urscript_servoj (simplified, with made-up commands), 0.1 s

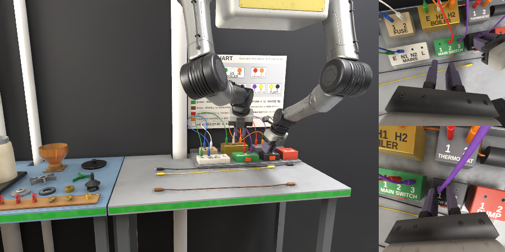R joints -33 -8 -2 99 5 -40 -28, 223 -147 61, 44 16 -88, 33 -94 0, 21. L joints -34 4 -39 112 -27 -57 20, 178 8 156, 44 -17 -88, -35 -94 0, 21. Torso joints 664. Base. Camera -770 379 368, 97 -16 -19, -16 -99 0
right: servoj([-0.5831, -0.1417, -0.0293, 1.7294, 0.0951, -0.6959, -0.4805])
right: rq_move(199)
left: servoj([-0.5851, 0.0622, -0.6759, 1.9570, -0.4712, -0.9882, 0.3452])
left: rq_move(199)
set_torso([0.664])
set_base([0.000, 0.000, 0.0000])

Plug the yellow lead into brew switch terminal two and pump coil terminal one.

right: servoj([-0.6051, -0.1348, -0.0303, 1.7540, 0.1017, -0.6989, -0.4809])
left: servoj([-0.5857, 0.0620, -0.6761, 1.9557, -0.4719, -0.9871, 0.3460])
set_base([0.000, 0.000, -0.0001])
